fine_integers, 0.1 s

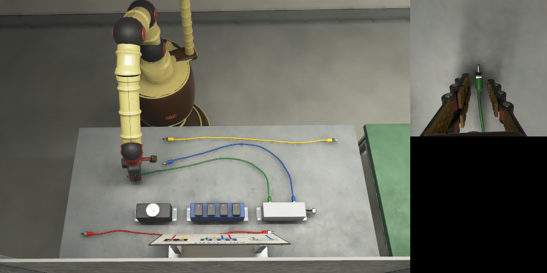R 515 -238 28, -4 -14 -99, -99 17 2, 31. Base. Camera 1115 -87 1546, -40 12 -91, 33 94 -2
51535,-23812,2792,19483,-23037,1203,3119,0,0,0

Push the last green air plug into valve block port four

51491,-23799,2273,19522,-23100,1241,2956,-10,-19,-1
